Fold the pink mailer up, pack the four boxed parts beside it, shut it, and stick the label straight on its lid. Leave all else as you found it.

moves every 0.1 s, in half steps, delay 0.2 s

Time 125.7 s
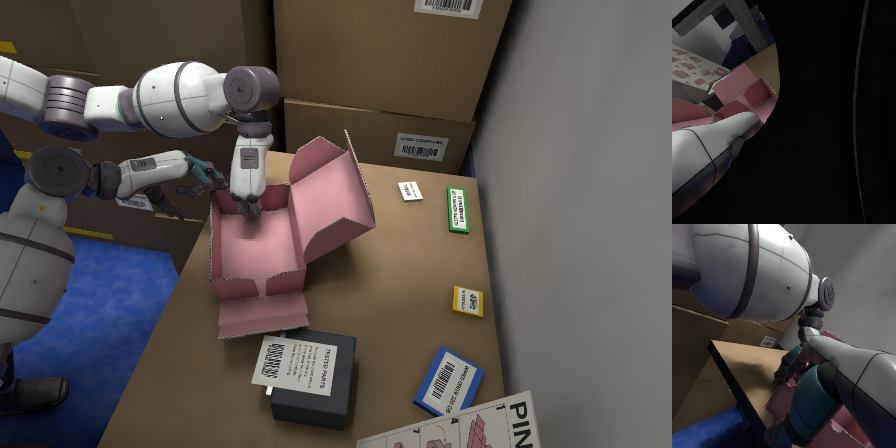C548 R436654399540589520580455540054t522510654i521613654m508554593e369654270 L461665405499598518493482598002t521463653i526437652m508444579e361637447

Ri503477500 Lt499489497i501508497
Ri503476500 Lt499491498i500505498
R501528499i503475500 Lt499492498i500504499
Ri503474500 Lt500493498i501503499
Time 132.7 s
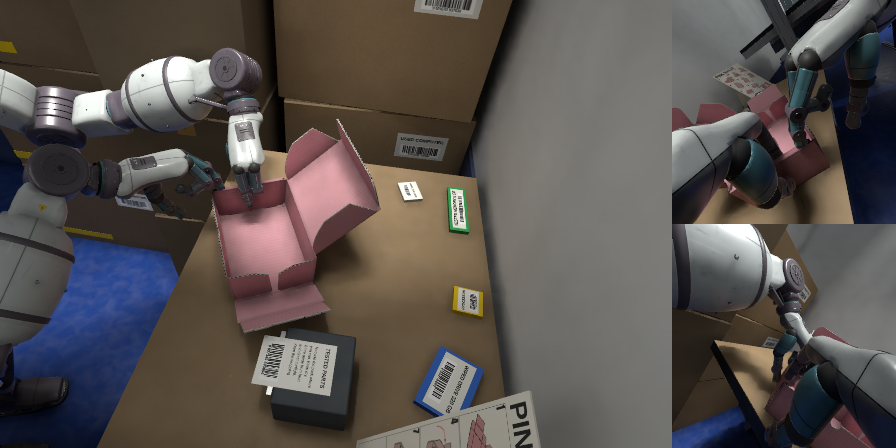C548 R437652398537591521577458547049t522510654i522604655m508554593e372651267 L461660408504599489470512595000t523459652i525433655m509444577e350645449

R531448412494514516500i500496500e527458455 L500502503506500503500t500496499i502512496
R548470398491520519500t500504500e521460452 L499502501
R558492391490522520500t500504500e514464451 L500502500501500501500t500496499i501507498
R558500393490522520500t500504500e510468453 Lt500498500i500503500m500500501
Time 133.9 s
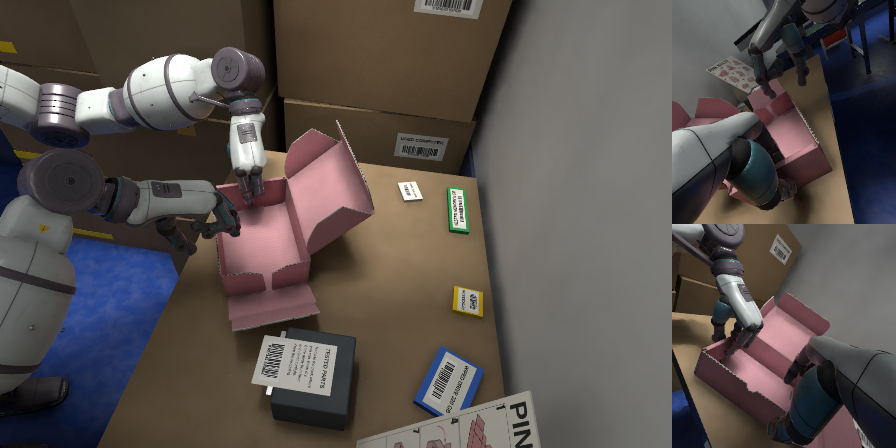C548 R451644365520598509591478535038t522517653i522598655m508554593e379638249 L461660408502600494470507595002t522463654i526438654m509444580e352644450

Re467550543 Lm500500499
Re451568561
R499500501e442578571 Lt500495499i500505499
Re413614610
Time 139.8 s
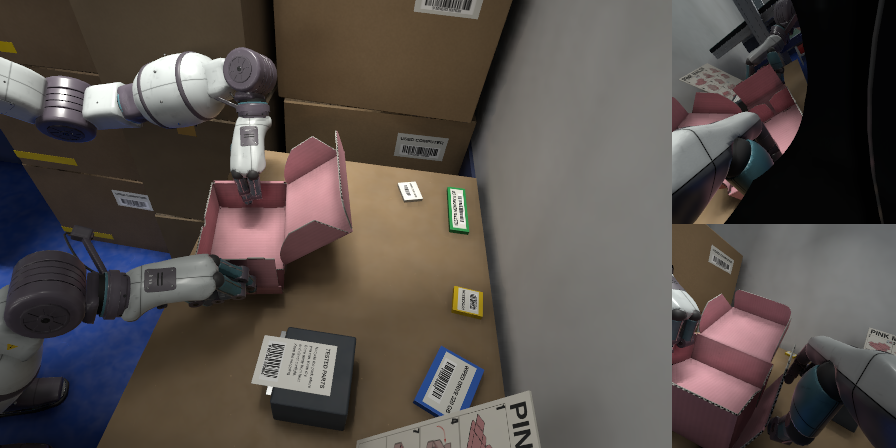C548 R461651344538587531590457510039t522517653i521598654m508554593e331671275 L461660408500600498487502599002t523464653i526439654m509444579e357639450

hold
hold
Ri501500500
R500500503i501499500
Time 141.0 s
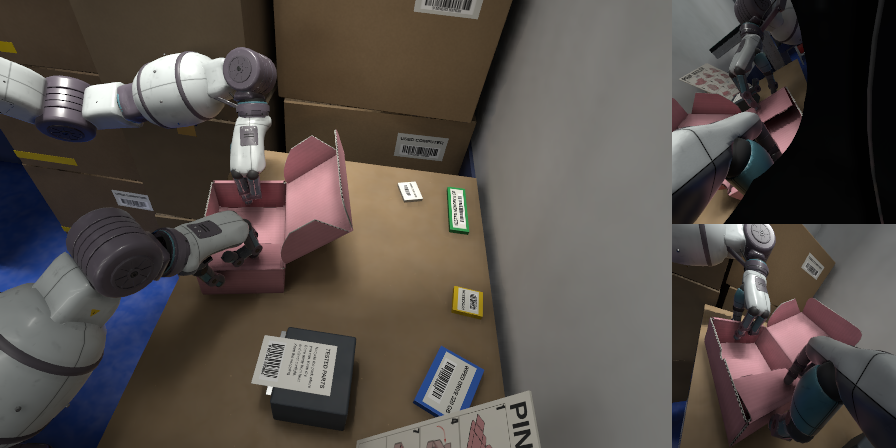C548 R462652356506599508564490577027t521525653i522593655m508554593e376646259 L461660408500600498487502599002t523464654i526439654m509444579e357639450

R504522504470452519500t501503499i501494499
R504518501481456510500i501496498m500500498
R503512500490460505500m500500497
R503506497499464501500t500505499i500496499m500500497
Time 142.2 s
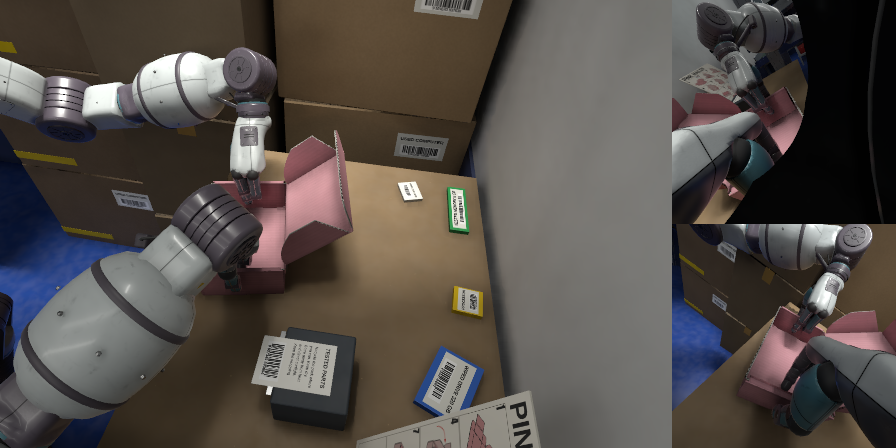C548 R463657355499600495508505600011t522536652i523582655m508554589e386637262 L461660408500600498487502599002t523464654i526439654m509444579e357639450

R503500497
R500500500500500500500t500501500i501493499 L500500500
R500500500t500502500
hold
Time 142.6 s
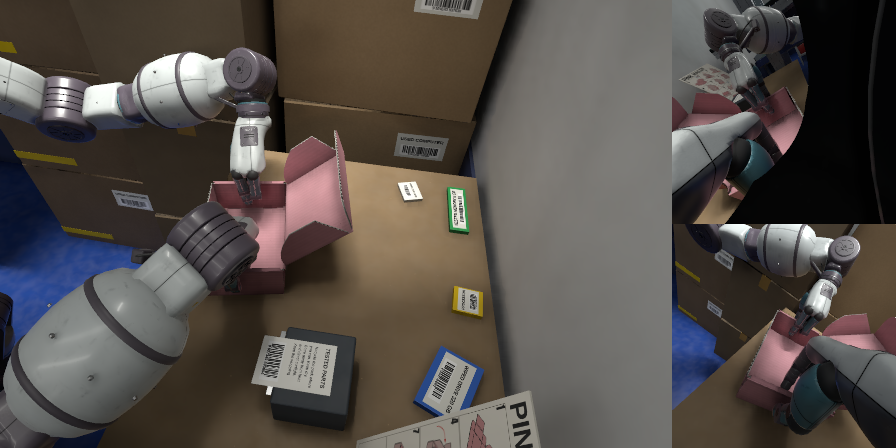C548 R463657355499600499508501600009t522538652i523581655m508554589e385638261 L461660408500600498487502599002t523464653i526439654m509444579e357639450

Rt500504499i501493498
Rt500505499i501492498m500500499
Rt500506498i501491498 L501502501t502489497i502511495
R501500499t500507498i501491498m500500499 Lt503481495i504519491m500501501
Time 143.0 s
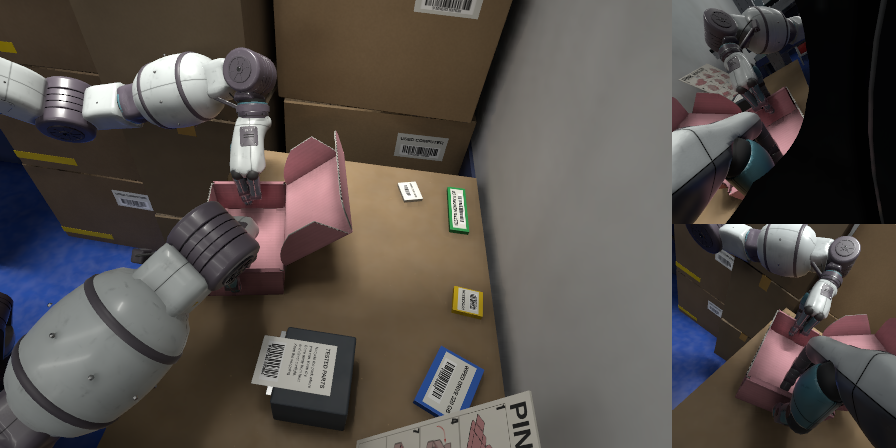C548 R463657355499600500508501600008t522538653i524579654m508554589e385638261 L461660408500600498487502599002t523464653i526439654m509444579e357640450

R504498498501502499500t500508498i501491498m500500499 L500502503t503474492i505526487
Rt500508498i501491498m500500499 Lt503477493i505523489
R500500500t500509498i501490497m500500499 Lt503474492i505526487m500499500
Rt501510498i502488497m500500499 Lt504471490i506529484
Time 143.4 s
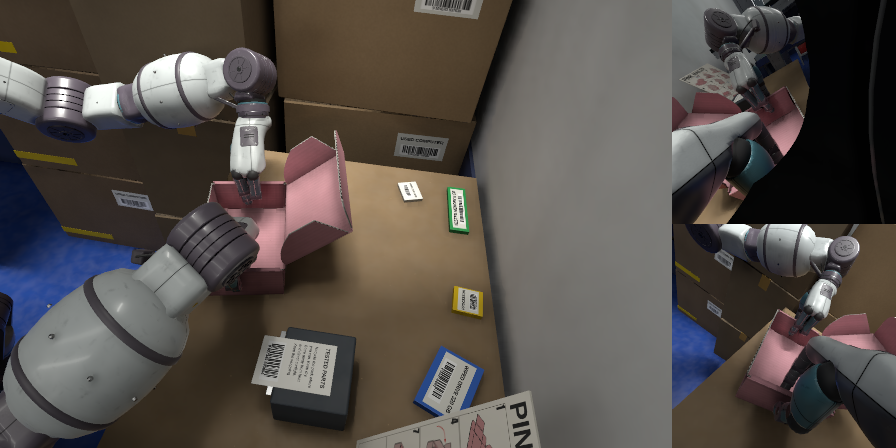C548 R463657355500600500509500600004t522541652i524576654m509554587e385638261 L461660408500600498487502599000t523463653i526439654m509444579e357639450

Rt501511497i502487496 Lt504467488i507532482
Rt501512497i502486496m500500499 Li507533481
Rt501513496i502485495 Lm500501500
R501500499t501514496i502484495m500501499
R501500496506500500500t502515495i503483494m500501499
R501498496511500499500
R501500496513500498500t502517495i503481494m500500499
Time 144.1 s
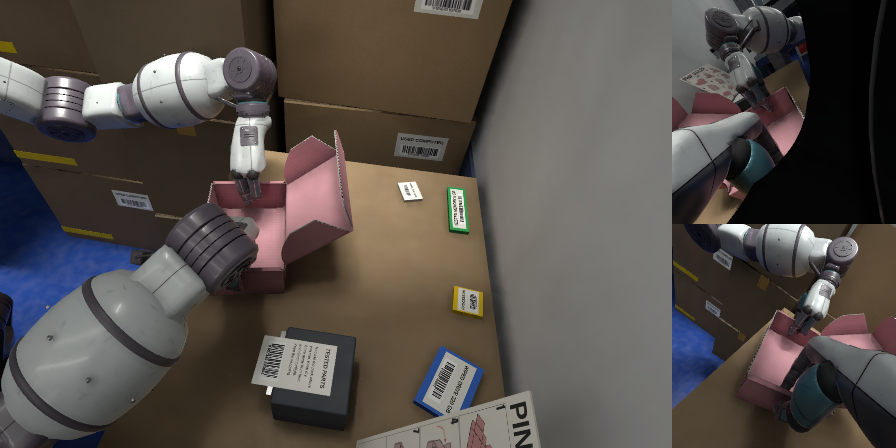C548 R463657355500600501509499600003t522541652i524576654m509555585e384638260 L461660408500600498487502599000t523462653i526439654m509444579e357639450

R501500496510500498500i503480493
Rt502517494i504479492m500500498
R500500500t502518494i504477492
hold
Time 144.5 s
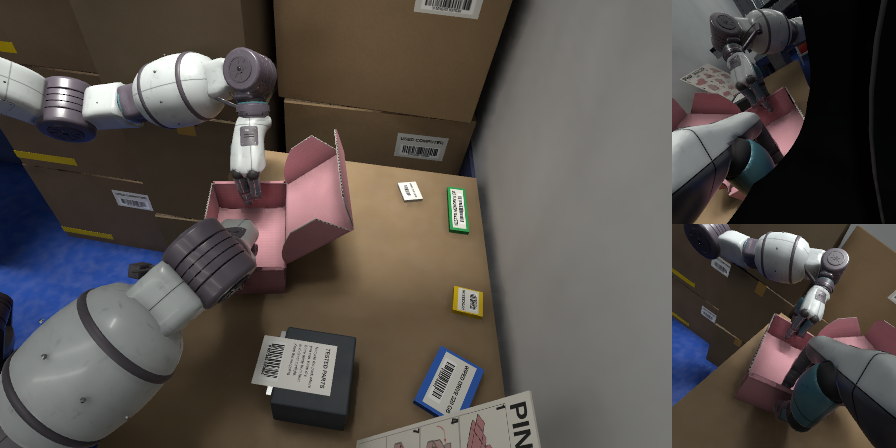C548 R463657354501600508509491599002t522543652i524576655m509555584e382640259 L461660408500600498487502599000t523462653i526439654m509444579e357640450

Rt502519494i503475491
Rt502520493i504475490m500500499
Rt503521493i505474490
R501500499503500500500t503522492i505473489
R500496497507500498500
R500494497508500500500t502524491i504472488m500500499
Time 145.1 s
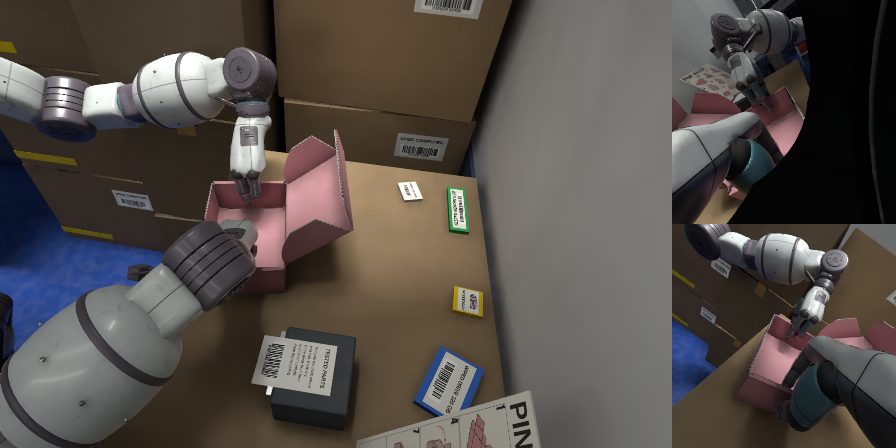C548 R463657354501600509509491599002t523543652i525576655m509555582e381640259 L461660408500600498487502599000t523462653i526439654m509444579e357639450

R500494497507500501500i504471488
R500498500503500500500t502525491i502470487m500500499
R500502500t501526489i497470486m500500499
Rt503527489
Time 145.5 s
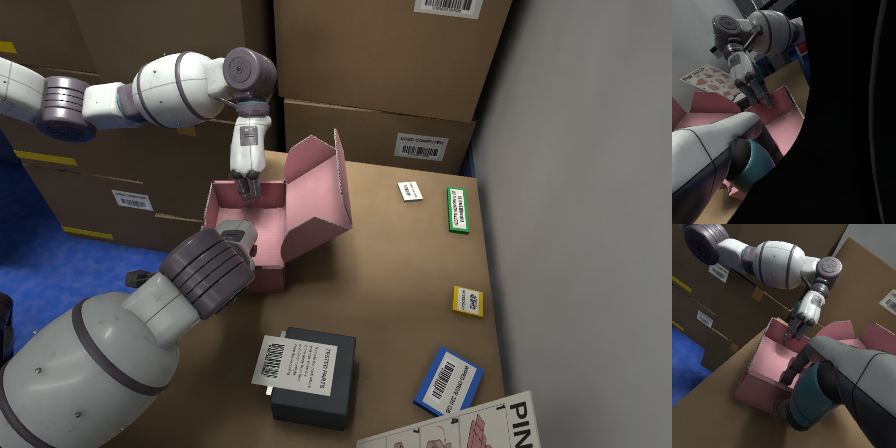C548 R464656354501599514509486599001t525543652i532574655m509555581e380641258 L461660408500600498487502599000t523462653i526440654m509444579e357640450

Rt507528488i505469486m500501499
hold
Rt507529488i504468485m500500499
hold
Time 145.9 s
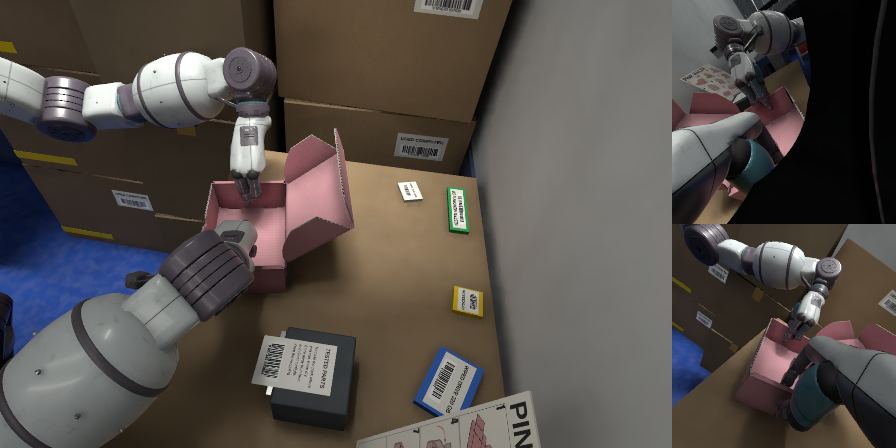C548 R463656354501599514509486599001t520543652i525574654m509556580e380641258 L461660408500600498487502599000t523462653i526439654m509444579e357640450

R500500497503500500500
R501502496514500499500t509530487m500500499 Lt505468488i507533480
R501506493524502497500
R501504493527502497500
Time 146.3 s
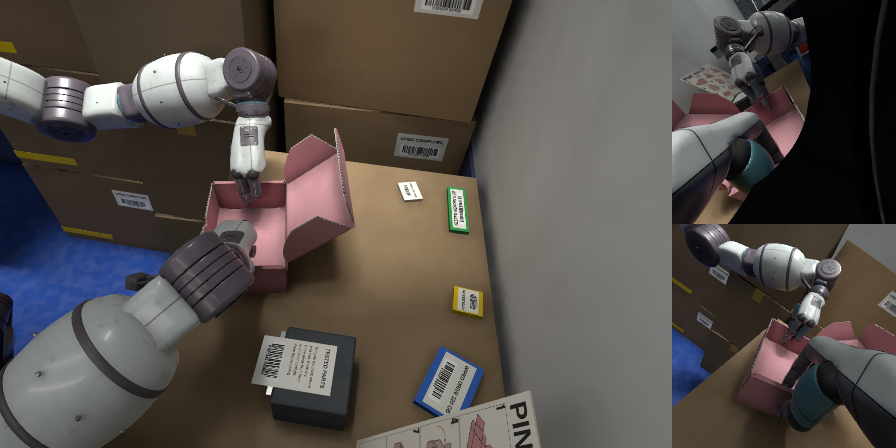C548 R463656354501598518508482598001t520543652i524574654m509555579e379642258 L461660408500600498487502599000t523462653i526439654m509444579e357640450

R500502494521500497500 L500502500
R499502499513500498500 L500502500500500500500
hold
Rt507528488i505472487 L500502500
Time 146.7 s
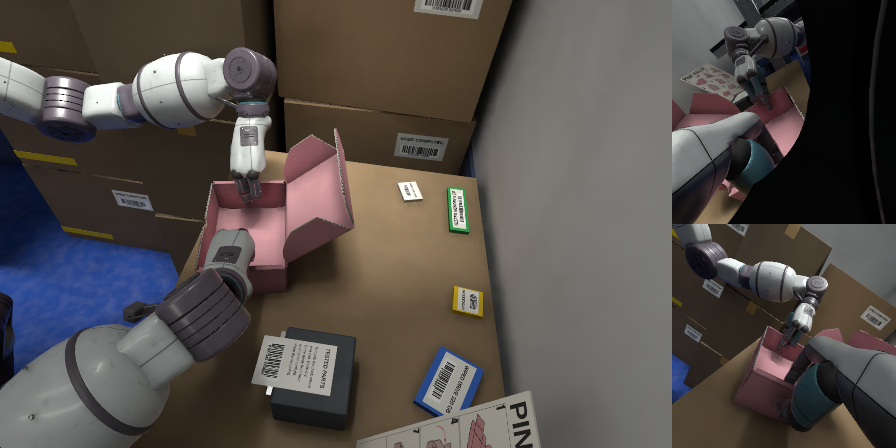C548 R463657354503595532508468594000t521546651i525570653m509556578e373647257 L461660408500600498487502599000t523463653i526440653m509444579e357640450

R501500501
hold
hold
R499504504487498502500t506525490i503474488
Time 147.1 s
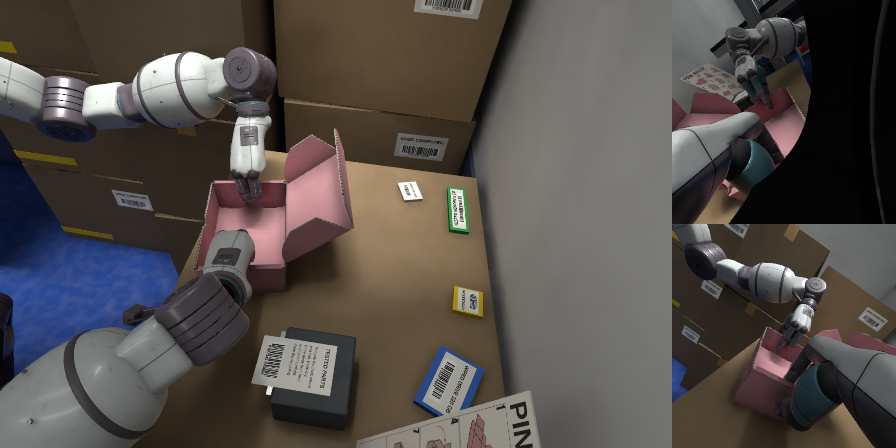C548 R464657354503595532508468594000t523546651i526569653m509556578e373647257 L461660408500600498487502599000t523463653i526440653m509444579e357639450

R499506507475496501500t506519494i502480492
R503508508472494502500t505514495i500485494
R503514505477492501500t505512497i500489496 Lt505471490i506530483
R503526503487492502500t505510497i501492497 Lt504477493i505525487m500500499
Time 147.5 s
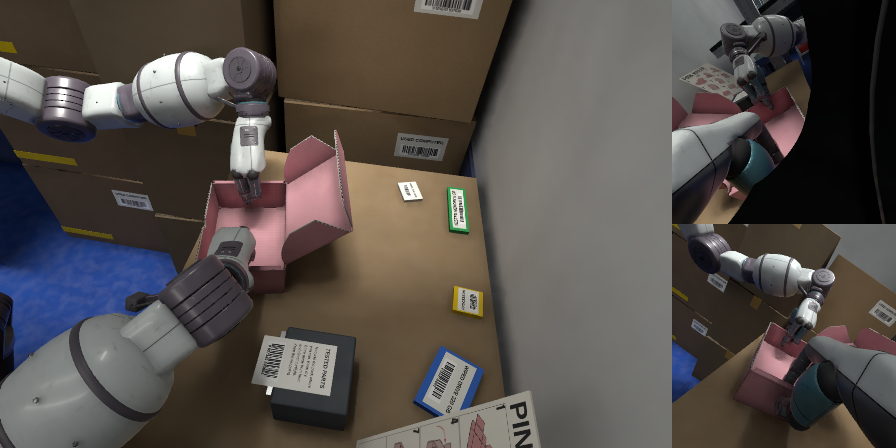C548 R463657354502598519506481598000t523545652i525569653m509556578e378643258 L461660408500600499487501599000t523463653i526440653m509444579e357639450

R504534501496494502500t505508498i501494498 Lt505474491i506527485
R501532501t503507498i501495498 Lt505471490i506530483
Rt497507498i501494498 Lt505467488i507533480
Rt497506498 Lm500500501
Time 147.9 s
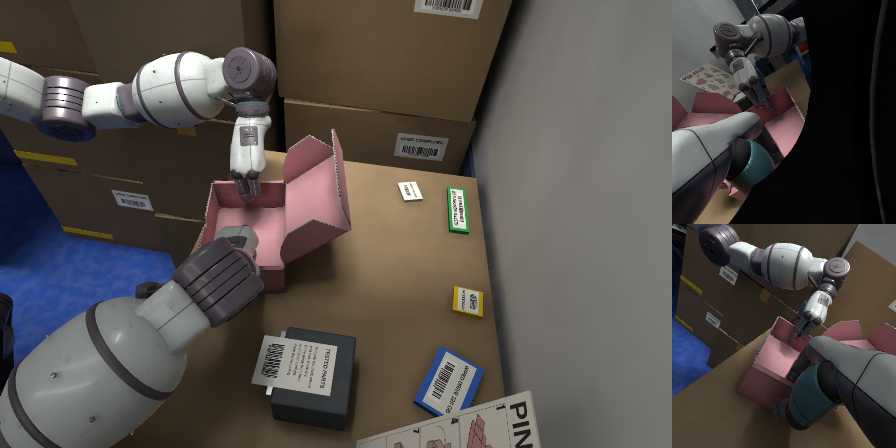C548 R464660354501599514502486599000t526544652i525569653m509556577e381641259 L461660408500600499487502599000t523463653i526440653m509444578e357639450

Ri501495498 Lt506467488
Rt497506499
hold
Ri500496499
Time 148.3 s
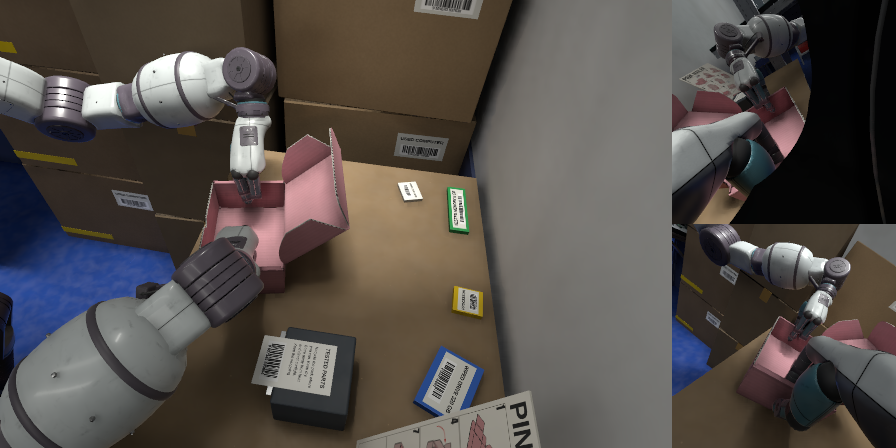C548 R464660354501599514502486599000t524543652i525569653m509556577e381641259 L461660408500600498487502599000t523463653i526440653m509444579e357639450

Rt499506498
hold
R499512499
R498504496 L501502499
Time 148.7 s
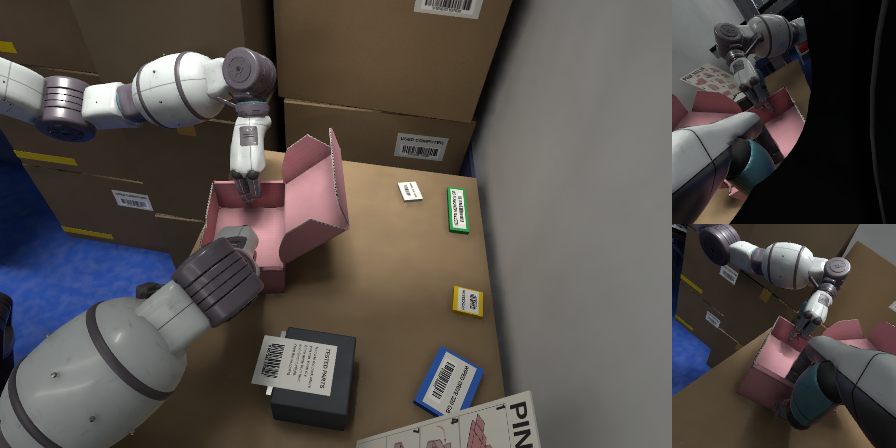C548 R464660355501599514502486599000t523543652i525569653m509556577e381641259 L461660408500600498487502599000t523463653i526440653m509444579e357639450

R499502486t500507498 L504502487
R498502472i501495499 L506500473500502500500
R502502453500502500500t501506499 L506500454
R503502443500504500500i501494498 L508500443500504500500
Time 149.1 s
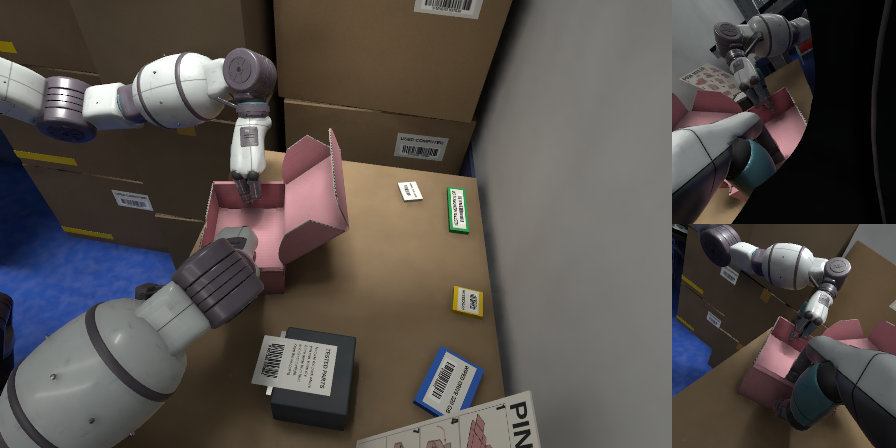C548 R463660352500599514502486599000t523544652i525570654m509556578e380641257 L461660406500600499487501599000t523463653i526440653m509444579e358640449

R503502449i501493498 L509500449t505473491i506528484m500500499
R501502463t501505499i501495499 L505500464t504482495i504519491
R500502482t500502500i500499500 L502500483t501494499i501507498m500499500
R500502494500502500500t500499500i500501500 Lt500500499i501500500m500500501
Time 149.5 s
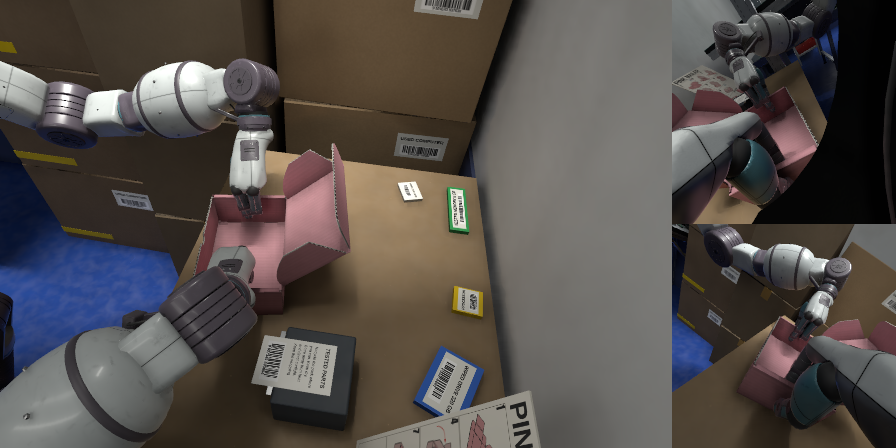C548 R464660342501599514504486599000t523544653i525570654m509556578e377640251 L463660396500600499489501599001t523463653i526440653m509444578e361640444

Lt500500499i500500499
Ri500501500 Li500499499
Rt500499500i500501500 Lt500499500i499497500
Rt500497500i499503500 Lt501501500i500494500
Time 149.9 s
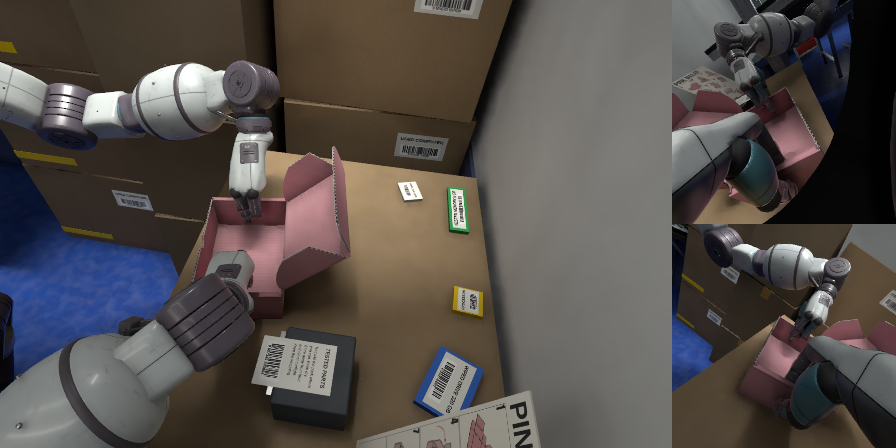C548 R464660341501599514504486599000t523543653i525572654m509556578e376640250 L463660395500600499489501599004t523467653i526441653m509444579e361640444

Rt500493500i499508500m500499503 Lt500503500i498484500m500501504
Rt500494500i499508500m500497507 Lt499506500i497475498m500500507
Rt499496500m500499512 Lt499503500i497480500
Rt499498500 Lt499500500i499492501m500500506
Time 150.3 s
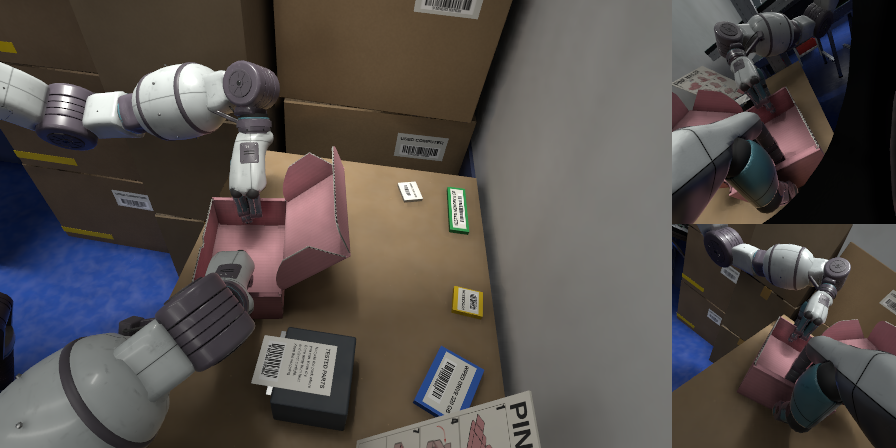C548 R464659341501599514504486599009t522537653i524579654m509554581e377640250 L463660395500600499489502599014t523470653i524425653m509445582e361640444

Rm500501509 L501506499499502501500t499497500i500500502m500502510
Rm499501509 Lt499497500i500502501m500502511
Rm499502510 L501508501t500497500m499501511
R500508503497500503500t499497500i499503500m499503511 L502506504t500499500i500499500m499498508
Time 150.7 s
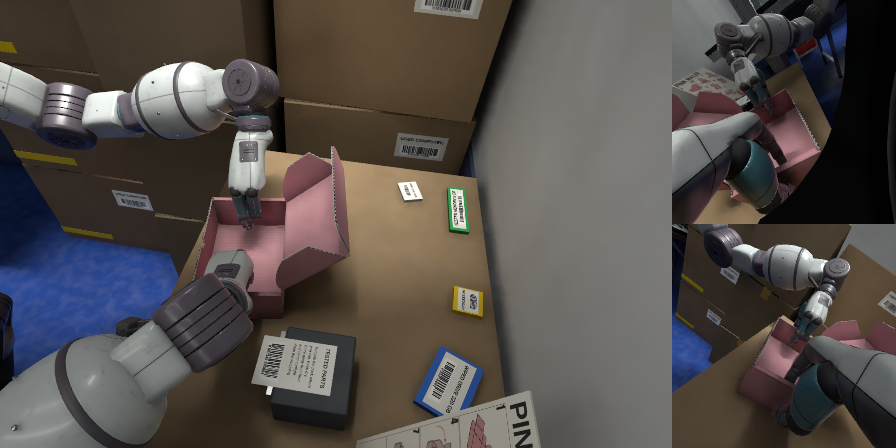C548 R464658341502599514505486599011t522535653i523581654m509553589e376640250 L462659395501600498490502599017t522469653i523417655m509447591e361640443

R500492506492502503500t500496500m500504510 L502486504501498501500
R499470507486504504500m500504509 L499460504504494501500
R500440508479512503500m500503506 L497430506506488500500m500499498
R502416504473522503500m500499496 L493416507507480501500m500500496
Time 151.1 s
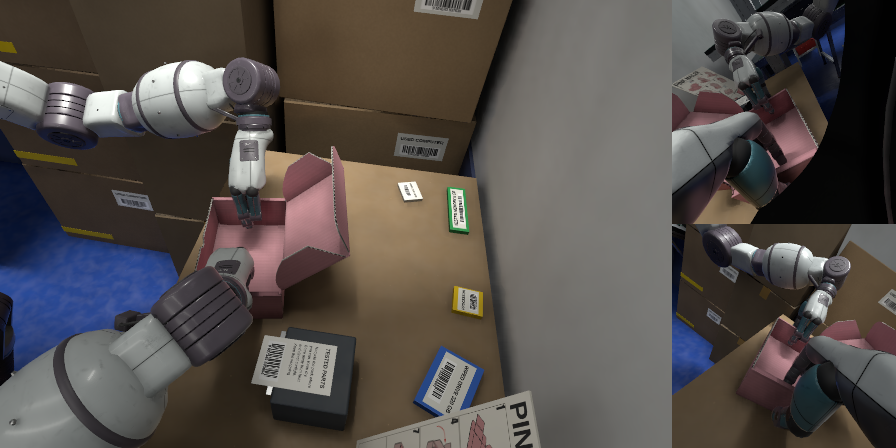C548 R464656341501600510506490599018t521532653i523584654m508556600e379638250 L462656396500600500488500599017t522468653i523416655m508445599e362639444

R501422499478536504500m500498493 L492426515506466503500m500500496
R504444496485546505500m500498493 L495450520503452503500m500501497
R507468493490544502500m500499497 L498472523503444503500
R507478495494532500500 L500478524501444501500e476520503
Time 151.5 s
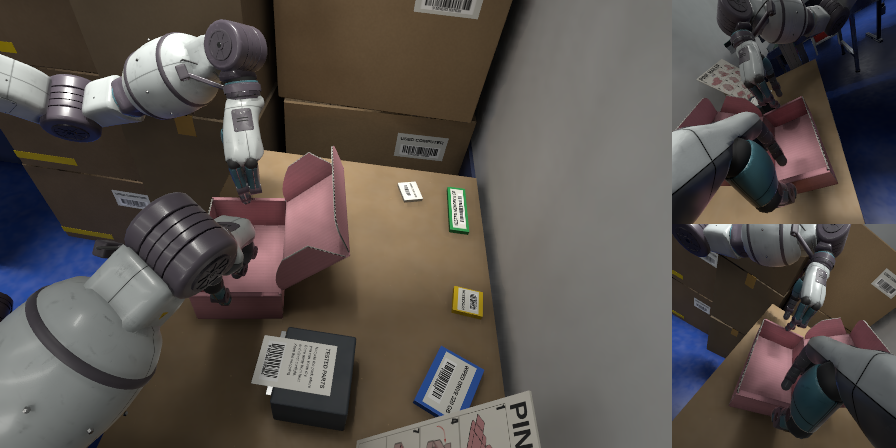C548 R464641341498600494530506595017t522532653i523584654m508555594e386631250 L461642399498600504465496593017t522468653i523416655m508445594e361637448

R501492499497516500500m500500499 L500486518501454501500
R500498500 L499490513501468499500
L499496507501484499500
R500500500500500500500 L500500503
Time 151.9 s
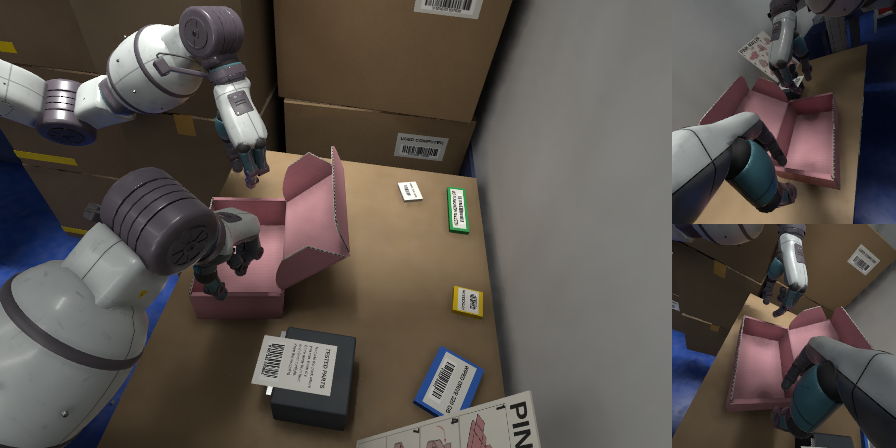C548 R465638340496600492544509589017t522532653i523584654m508555593e386631250 L461638403497600504436495576017t522468653i523416655m508445594e357641448

hold
L500500500500500500500
Re497506506
Re493524526
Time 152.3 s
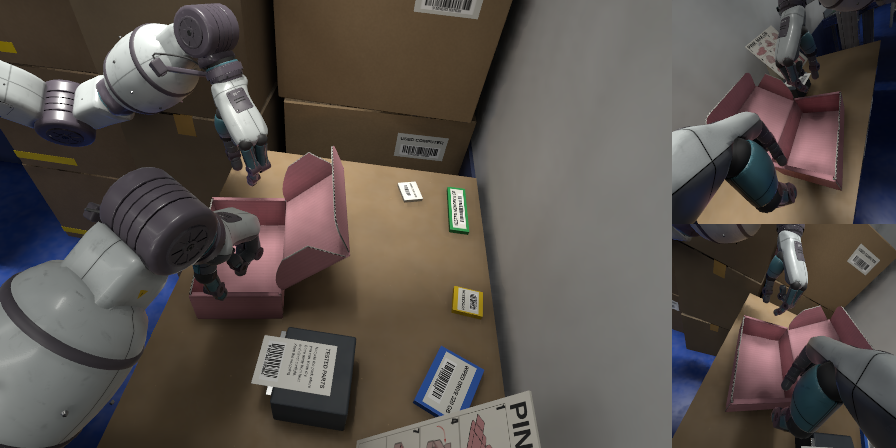C548 R465638340496600492544509589017t522532653i523584654m508555593e386631250 L461638403497600504434495575017t522468653i523416655m508445594e357641448

Re489540549
Re485546562
Re485544567
Re485542570
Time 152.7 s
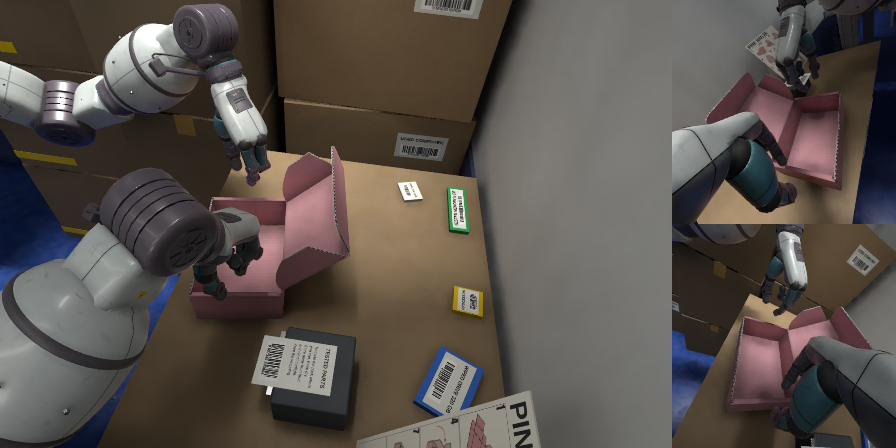C548 R465638340496600493544508589017t522532653i523584654m508555593e384638258 L461637403497600504434495575017t522468653i523416655m508445594e357641448

R499502501e487538572
Re487534574
Re487530577
Re489524579
